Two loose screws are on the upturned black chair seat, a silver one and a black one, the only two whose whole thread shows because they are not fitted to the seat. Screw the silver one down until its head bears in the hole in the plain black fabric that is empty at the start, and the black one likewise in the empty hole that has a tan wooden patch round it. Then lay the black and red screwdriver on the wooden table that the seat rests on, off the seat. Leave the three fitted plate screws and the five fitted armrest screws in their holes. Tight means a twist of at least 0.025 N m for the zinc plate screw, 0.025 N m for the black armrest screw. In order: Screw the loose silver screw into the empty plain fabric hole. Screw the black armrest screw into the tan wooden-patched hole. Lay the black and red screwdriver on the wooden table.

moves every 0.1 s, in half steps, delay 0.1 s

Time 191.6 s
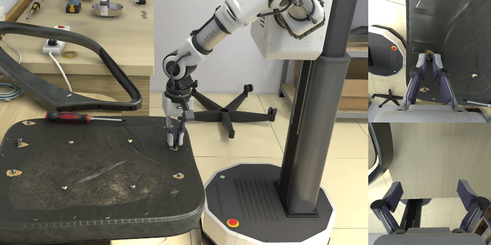C530 R434638696500600500495500600096e506551700 L504672521499600500401499486012e555559504

L503498503499618499496
L503498503500616500500
L504498501500618500500
L504498501500618500500
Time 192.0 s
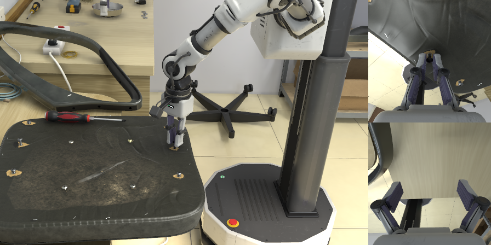C530 R434638696500600500495500600096e506551700 L504672521499600500427499568012e555559504

L503498503500618500500
L503498503500620500500
L503498503500620500500
L503498503499618499500
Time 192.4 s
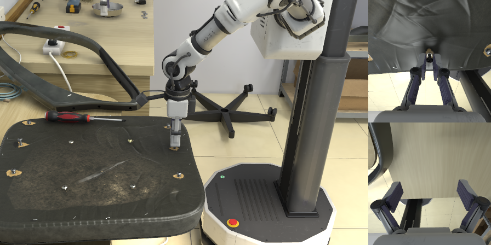C530 R434638696500600500495500600096e506551700 L504672521500600501507499600012e555560504

L504498501499618501500
L504498501500616500500
L504498501500618500500
L503498503499618501500
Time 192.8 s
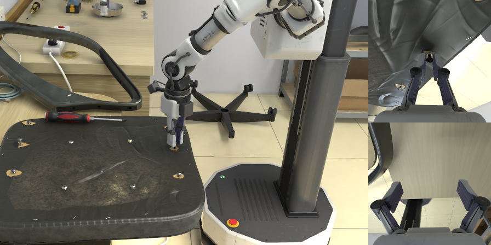C530 R434638696500600500495500600096e506551700 L504672521501600501581499558012e555559505

L503498503499618501500
L503498503500618500500
L504498501500618500500
L504498501500620500500
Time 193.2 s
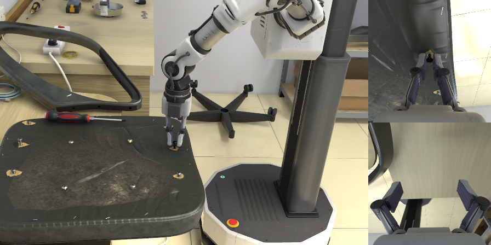C530 R434638696500600500495500600096e506551700 L504672521501600500597499474012e554559505

L504498501500620500500
L504498501500618500500
L504498501499618501500
L504498501499620501500
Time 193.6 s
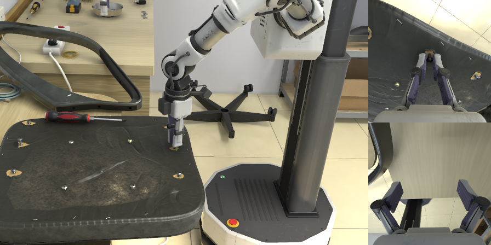C530 R434638696500600500495500600096e506551700 L504672521500600500541500409012e554559505

L504498501500610500500
L504498501499568499500
L504498501499524499500
hold
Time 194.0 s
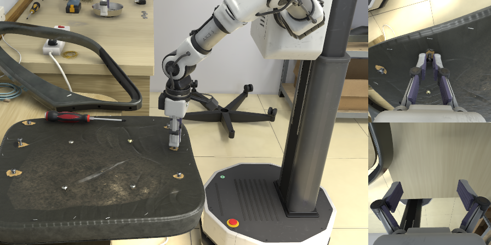C530 R434638696500600500495500600096e506551700 L504672521500600499478499402012e555559505

hold
L504498501500450500510
L504498501500400500508
L504498501500382500500
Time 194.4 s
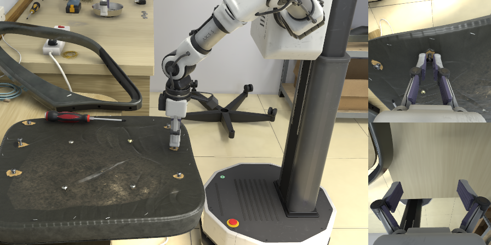C530 R434638696500600500495500600096e506551700 L504672521500600499501499400012e554559505

L504498501500380500500
L504498501500378500500
L504498501500378500500
L501496501500380500500
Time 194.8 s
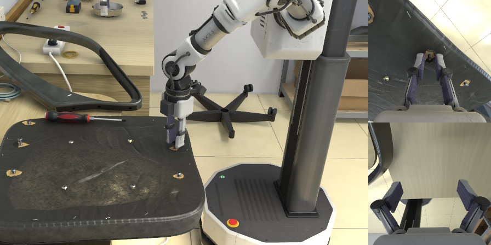C530 R434638696500600500495500600096e506551700 L504672521500600500579499438020e554559505

L501496501500382500500
L501498501500382500500
L503498503500382500500
L503498503500382500500
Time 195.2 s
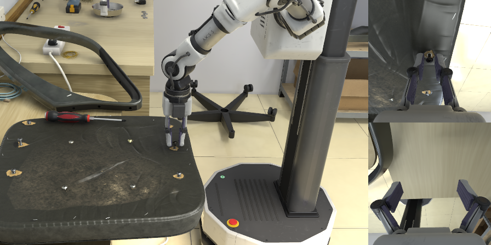C530 R434638696500600500495500600096e506551700 L504672521501600500598499522020e554559505

L503498503500380500500
L504498501500382500500
L503498500500384500500
L501496501500382500500
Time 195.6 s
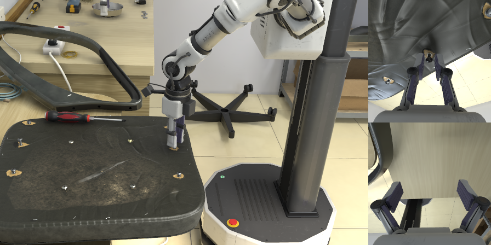C530 R434638696500600500495500600096e506551700 L504672521500600501545499589020e555559505

L503496503500382500500
L503498503500384500500
L504498501500382500500
L503498500500382500500
